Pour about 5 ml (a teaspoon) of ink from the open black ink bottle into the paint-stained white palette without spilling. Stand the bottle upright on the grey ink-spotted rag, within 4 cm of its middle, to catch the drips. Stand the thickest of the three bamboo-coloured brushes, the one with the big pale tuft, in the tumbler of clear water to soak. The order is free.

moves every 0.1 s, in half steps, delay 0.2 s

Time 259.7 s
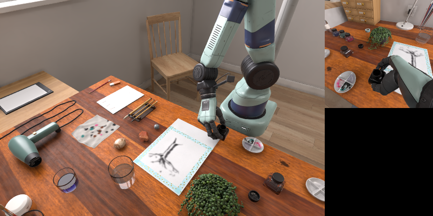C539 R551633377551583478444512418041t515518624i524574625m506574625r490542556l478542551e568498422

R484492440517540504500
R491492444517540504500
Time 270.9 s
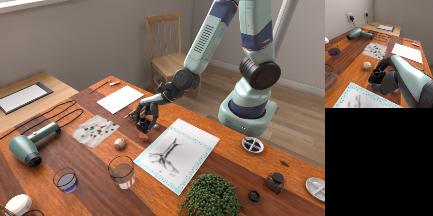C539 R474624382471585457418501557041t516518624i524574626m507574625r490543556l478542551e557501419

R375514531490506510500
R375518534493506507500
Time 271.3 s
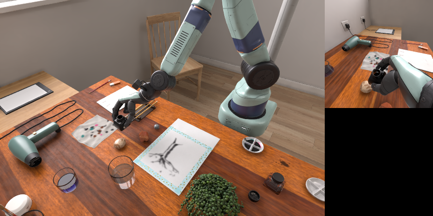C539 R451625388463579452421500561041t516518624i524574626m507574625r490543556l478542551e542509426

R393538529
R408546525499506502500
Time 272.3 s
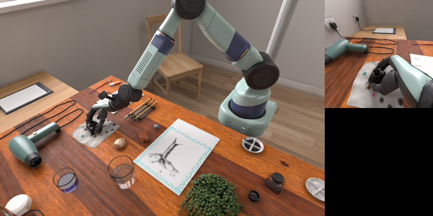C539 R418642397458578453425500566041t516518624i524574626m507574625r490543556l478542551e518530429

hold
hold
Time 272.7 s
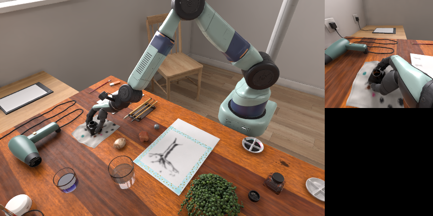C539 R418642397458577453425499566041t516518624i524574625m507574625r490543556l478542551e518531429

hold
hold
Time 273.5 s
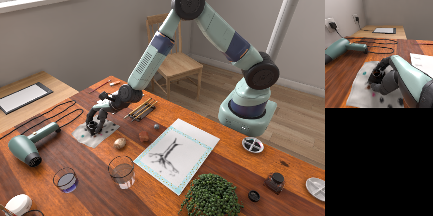C539 R418642397458577453425499566041t516518624i525575626m506574625r490543556l478542551e518531429

Rt500488500i500513500m500513500r500498502l500499501
Rt499488500i499511500r500499504l501498505
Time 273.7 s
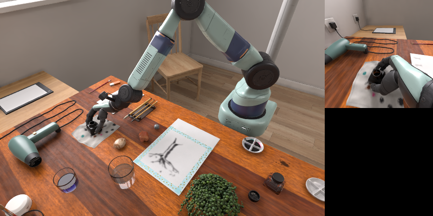C539 R418642397458577453425499566044t516516624i524576625m507575625r490543556l478542551e518531429

Rt499493500i499507500m500508500r500497505l501497505
Rt499499500m500502500r500499506l500499504
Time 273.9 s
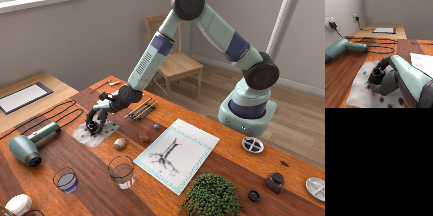C539 R419642397458578453425500566053t516512624i525581626m507580625r490542556l478542551e518531429

Rl500500503
Ri500499500r500501503l500500503
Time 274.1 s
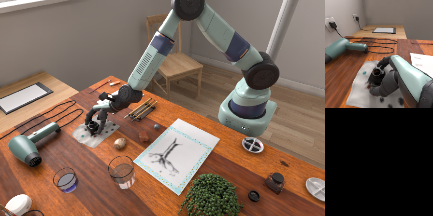C539 R419642397458578453425499566068t516505624i524588626m507588625r490541560l478540555e518531429

Rr500500502
Rr500500502
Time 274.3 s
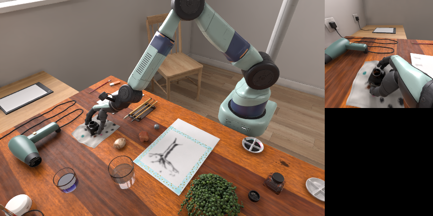C539 R418642397458578453425499566067t515506624i524588626m507588625r490540563l478540557e518531429

R502494501l501500501
R505486503
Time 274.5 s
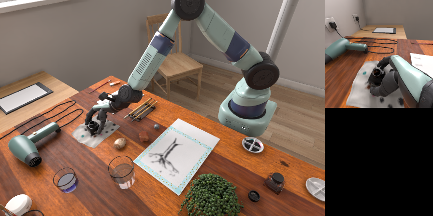C539 R418642397458578453425499566066t515506624i524587626m507588625r490541565l478540558e518531429

R513472512
R522456521
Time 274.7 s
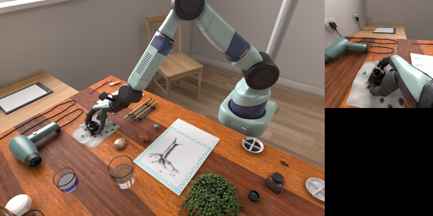C539 R419642397458578453425499566066t515506624i524587626m507588625r490540566l479539559e519530429

R532442531
R541440539
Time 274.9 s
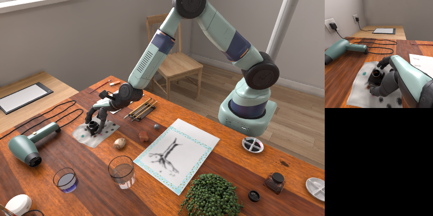C539 R420640397458578453425499566066t515506624i524587626m507588625r490540566l479539559e520529429

R539448538
R531462529
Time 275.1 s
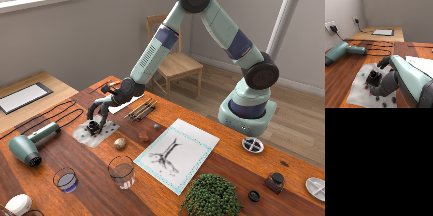C539 R422635400458577453425499566066t515506624i524587626m507588625r490540566l479539559e524524430

R518480516
R507492507
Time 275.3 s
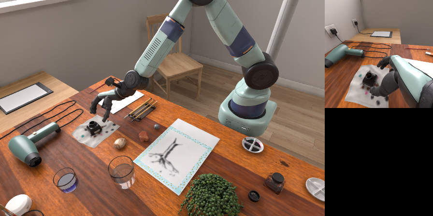C539 R426629404458577453425499566066t515506624i524587626m507588625r490540566l479539559e529520432

hold
R500500500
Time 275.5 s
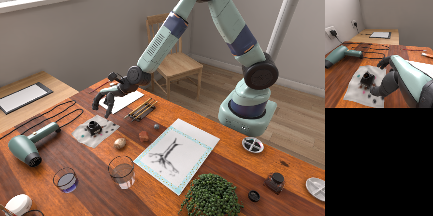C539 R428627406458577453425499566066t515506624i524587626m507588625r490540566l479539559e532517433

hold
hold
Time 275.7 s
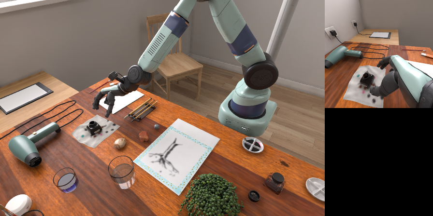C539 R428627406458578453425499566066t515506624i524587626m507588625r490540566l479539559e532517433

Rt500499500i500502500m500498499
Rt500495501i498507501m499483494
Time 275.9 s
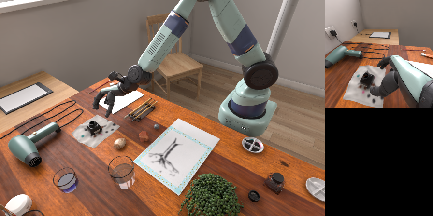C539 R429627406458578453425499566066t515506624i524587626m507588625r490540566l479539559e532517433

Rt500488500i494513500m498466478
Rt500485499i494515498m499463461
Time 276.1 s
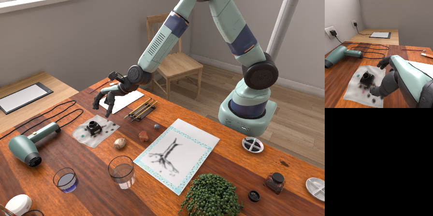C539 R429627406458578453425499566066t515506624i524587626m507587625r490540566l479539559e532517433

Rt500487498i494510497m501475461
hold
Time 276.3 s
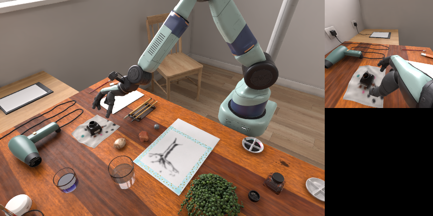C539 R429627406458578453425499566067t515500625i521595626m505569617r490540566l479539559e532517433

hold
Rm500499494
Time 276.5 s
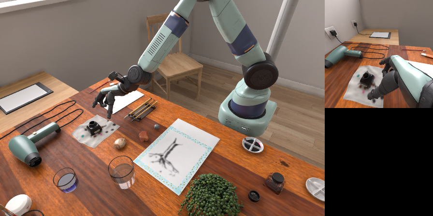C539 R429627406458578453425499566070t515490624i517604624m505546587r490540566l479539559e532517433

hold
hold
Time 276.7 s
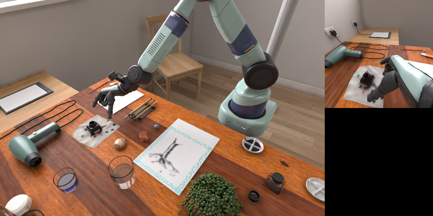C539 R429627406458578453425499566072t515488623i515605623m506544579r490540566l479539559e532517433

R508500506498500499500t500506501i500490502
R518500513497500498500t500512502i500481502
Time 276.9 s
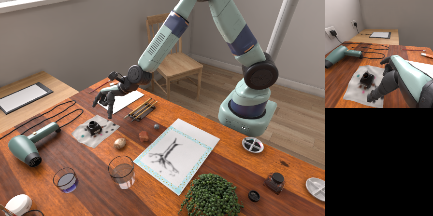C539 R429627406458578453425499566072t515487623i515605623m506544575r490540566l479539559e532517433

R535502527493498495500t500515501
R551504542491498491500t500513500i500487500
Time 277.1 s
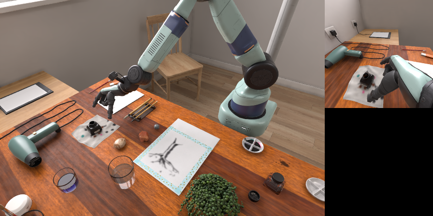C539 R429627406458578453425500566069t515489623i515603624m506543575r490540566l479539559e532517434

R572508557488498489500t500510500i500488500
R585508563487496488500t500513500i500488500
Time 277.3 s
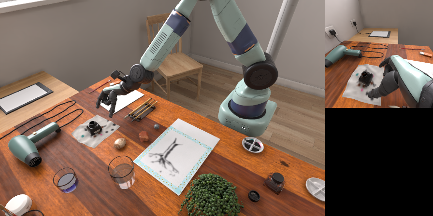C539 R433627409460577450424503565049t515501625i515587625m506543575r490540566l479539559e536516439

R592508574485496487500t500513500i500488500
R595508573483496486500t500511500i500488500
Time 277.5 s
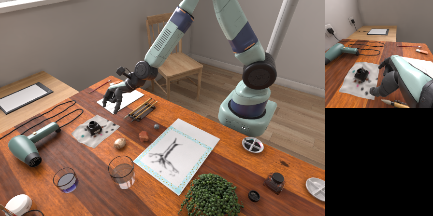C539 R438628413462577448424507565042t515506624i515582625m506543575r490540566l479539559e538515442

R595510573483496486500t500509500i500488500
R592510571485496487500t500509500i500495500
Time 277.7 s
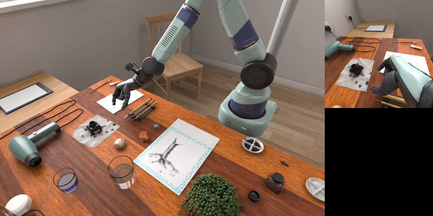C539 R447628419466576444424513564030t515514625i515574625m506543574r490540566l479539559e544514451

R582510564487496488500t500510500i500495500
R570508553488496489500t500501499i500497499
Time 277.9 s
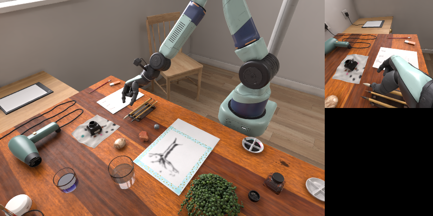C539 R456629426470574440424519562020t515520625i516567626m506543574r490540566l479539559e552514461

R549504538491496491500t500506498i501489497m500500498r500500499l500500499
R533502523495498494500t500502499i500498499m501500500r500499500l500499500
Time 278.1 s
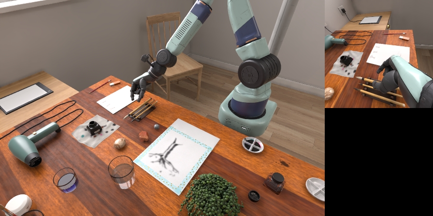C539 R466630433474572436424526560012t515527625i516564626m506543574r490540566l479539559e563516471

R515502510t501510498i501493498m500500499r500500499l500500499
R505502503498500499500t501515497i501489497m500500497r500500497l500500497
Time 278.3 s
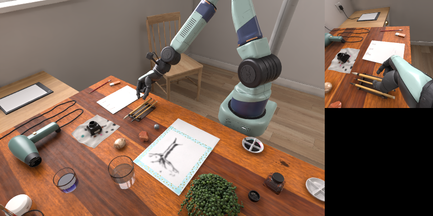C539 R470630436476571434425529559010t515526624i516560625m506543574r490540566l479539559e565516473

Rt501517495i502485494l501500497
R499500502t499496502i498508503m500500502r500500502l500500502
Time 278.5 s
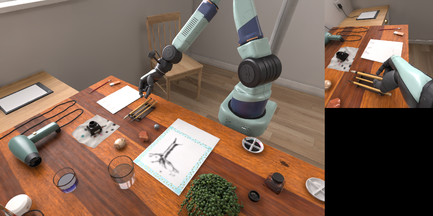C539 R472631437477571433425531558005t515530623i516558624m507543574r490540566l479539559e567516474

Rm500500502r500500502l500500502
Ri498510503m500500502r500500502l500500502
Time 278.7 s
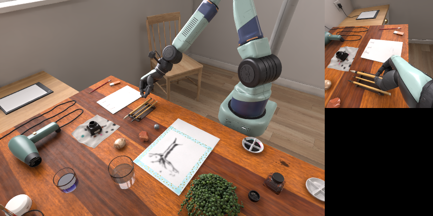C539 R472631437477571433425531558000t516539621i517550622m506543571r490540563l479539556e567516475

Rm500500501r500500501l500500501
R500502500t500498501i500503500
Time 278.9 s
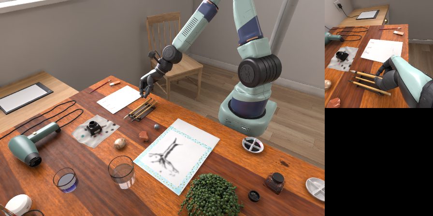C539 R472631437477571433425531558001t515535623i516558625m506543573r490540565l479539559e567516475

R500508497
R496518495t500499500
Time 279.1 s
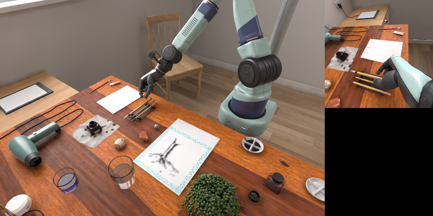C539 R472631437477571433425531558005t515532624i515561625m506543574r490540566l478539559e567516475

R494530491
R493536490
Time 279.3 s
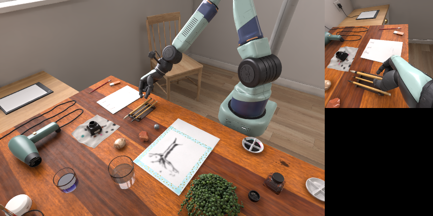C539 R472631437477571433425531558007t515531625i516562625m506543574r490540566l478539560e567517475

R494536491
R496530495
